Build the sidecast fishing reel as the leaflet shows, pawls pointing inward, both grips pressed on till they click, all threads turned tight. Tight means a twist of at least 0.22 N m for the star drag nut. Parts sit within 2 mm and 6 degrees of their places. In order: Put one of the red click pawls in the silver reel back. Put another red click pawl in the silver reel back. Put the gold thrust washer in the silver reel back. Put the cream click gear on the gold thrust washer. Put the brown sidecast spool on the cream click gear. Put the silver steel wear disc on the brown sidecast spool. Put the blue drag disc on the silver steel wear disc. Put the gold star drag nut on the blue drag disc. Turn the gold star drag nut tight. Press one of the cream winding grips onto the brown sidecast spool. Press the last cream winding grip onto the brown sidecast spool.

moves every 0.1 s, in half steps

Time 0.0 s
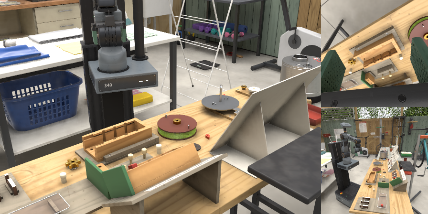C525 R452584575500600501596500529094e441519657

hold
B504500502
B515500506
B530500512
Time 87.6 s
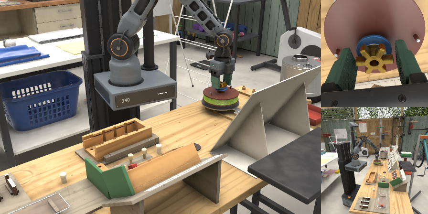C525 R561636594500600500575500566055e499530610

R500500500500388500500
R500498500500386500500
R498500499500388500500
R498500499498386499500
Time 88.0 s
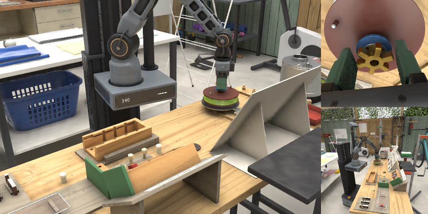C525 R560636594500600500502500600055e499530610

R500500500498386499500
R500498500500388500500
R500500500500386500500
R500500500500386500500
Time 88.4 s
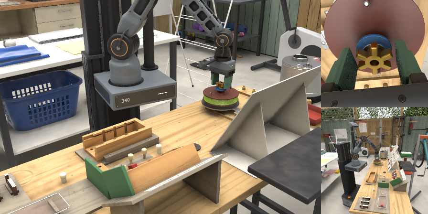C525 R560636594500600500428500569055e499530610

R500500500498386499500
R500500500498386499500
R500500500500388500500
R500500500499386502500
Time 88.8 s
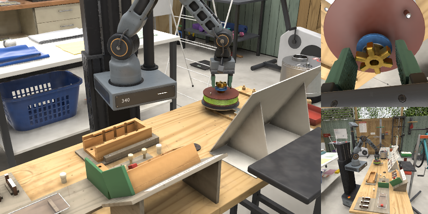C525 R560636594500600500400500503055e499530610

R500500500498386499500
R500500500500388500500
R500500500500394500460
R500500500500420500460
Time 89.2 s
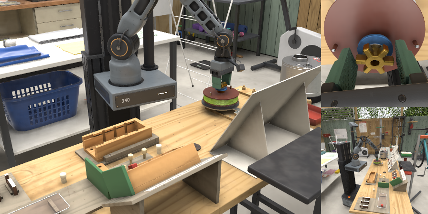C525 R561636594500600500435500424055e499530610

R498500499500454500460
R498498499500480500460
R500500500500494500460
R500500500500500500490
R500500500500500500490
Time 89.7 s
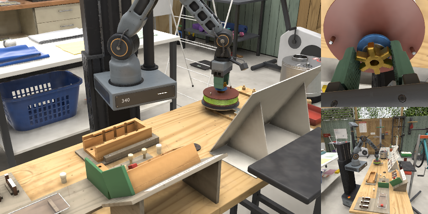C525 R560636594500600500446500416044e499530610

R500500500500500500490
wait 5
R500500500500546500500
R500500500500590500500
R500500500500608500500
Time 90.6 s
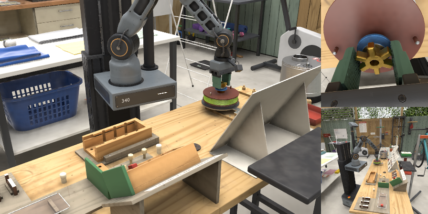C525 R560636594500600500422500437044e499530610

R500500500500610500500
R500498500500610500500
R500498500500608500500
R500498500500610500500
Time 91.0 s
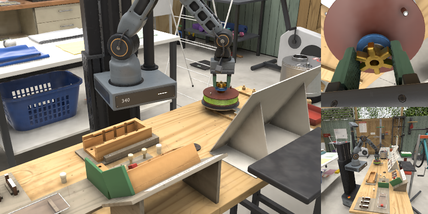C525 R561636594500600500402500521044e499530610

R500498500500610500500
R500498500501612498500
R500498500501610498500
R500498500501610498500
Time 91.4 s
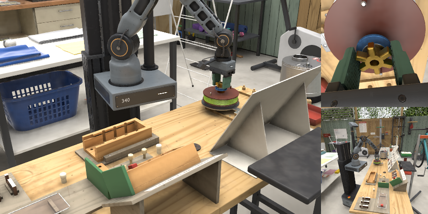C525 R561636594500600500448500585044e499530610

R500498500501612498500
R500498500501612498500
R500498500501612498500
R500498500501610498500
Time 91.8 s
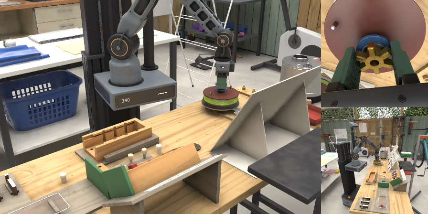C525 R561636594499600500526501596044e500530610

R500498500501610498500
R500498500501610498500
R500498500501612498500
R500498500501610498500
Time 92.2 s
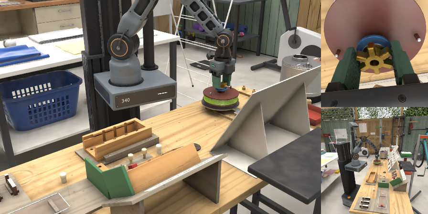C525 R561636594499600500588501548044e500530610

R500498500501608498500
R500498500501610498500
R500498500501610498500
R500498500501610498500
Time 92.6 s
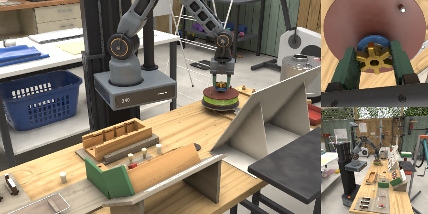C525 R560637594499600500595501470044e500530610

R500498500501610498500
R500498500501610498500
R500496500501602498511
R500496500500564500500
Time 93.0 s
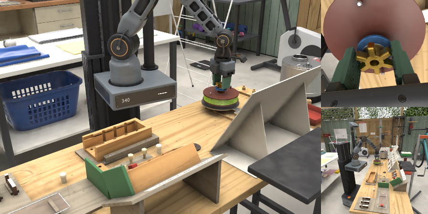C525 R560637594499600500550500413044e500530610

R500496500498524499500
hold
hold
R499500502500500500500
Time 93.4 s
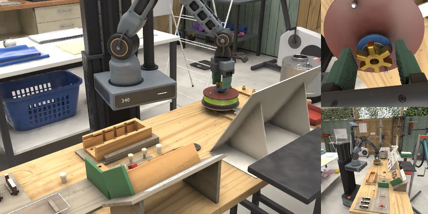C525 R561636594500600500546500411055e499530610

R500502500500498500500
R500502500500484500500
R498502499500464500500
R500502500500430500500
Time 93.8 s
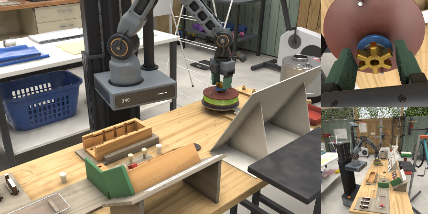C525 R560636594500600500561500421055e499530610

R500500500500402500500
R500500500500390500500
R500500500500388500500
R500500500500388500500
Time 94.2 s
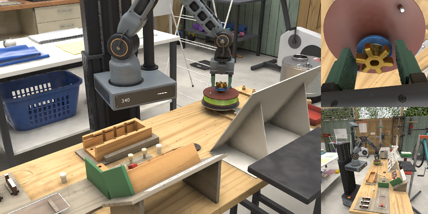C525 R561636594500600500599500489055e499530610

R500500500500386500500
R498500499500388500500
R498500499500388500500
R500500500498386499500
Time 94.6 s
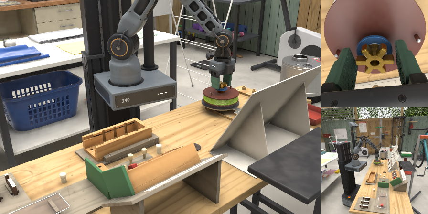C525 R560637594500600500582500558055e499530610

R500500500498386499500
R500500500500388500500
R500500500500386500500
R500500500500386500500
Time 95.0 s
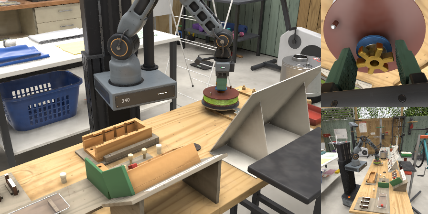C525 R561637594500600500502500600055e499530610

R500498500497386501500
R500498500498386499500
R500500500500386500500
R500500500500388500500
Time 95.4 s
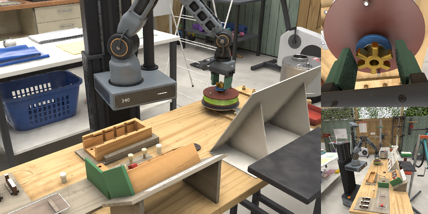C525 R561636594500600500427500568055e499530610

R500500500500386500500
R500500500498388499500
R498500499498386499500
R500500500500386500500
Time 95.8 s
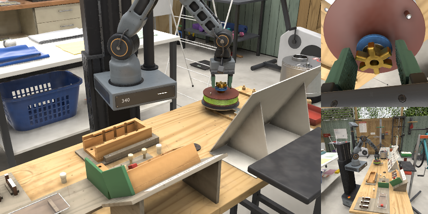C525 R560636594500600500400500493055e499530610

R500500500500386500500
R500500500498386499500
R498500499498394499460
R500500500500422500460
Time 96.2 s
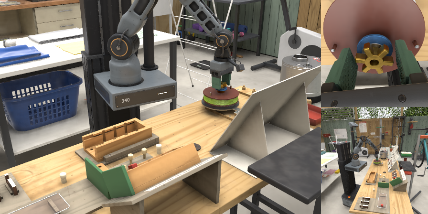C525 R560637594500600500429500429055e499530610

R500500500500454500460
R500500500500480500500
R500498500500494500460
R500498500500500500490
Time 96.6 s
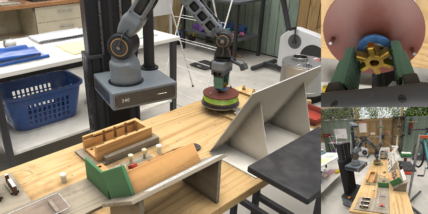C525 R560637594500600500446500416044e499530610

R500498500500500500490
R500498500500500500490
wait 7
R500496500
hold
hold
R500496500500546500500
R500496500500592500500
R500496500500612500500
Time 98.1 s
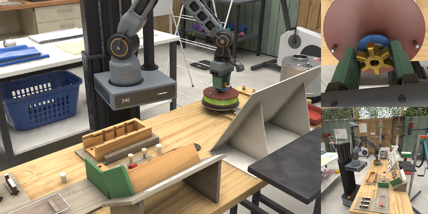C525 R560637594500600500422500438044e499530610

R500496500500612500500
R500496500502614501500
R500496500502614501500
R500496500503612499500
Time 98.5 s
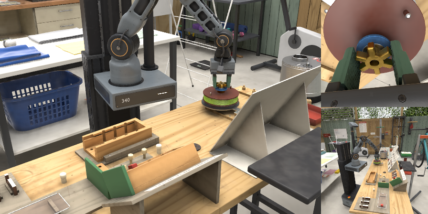C525 R561637594500600500401500515044e500530610

R500496500503612499500
R500496500501616498500
R500496500501614498500
R500496500501612498500
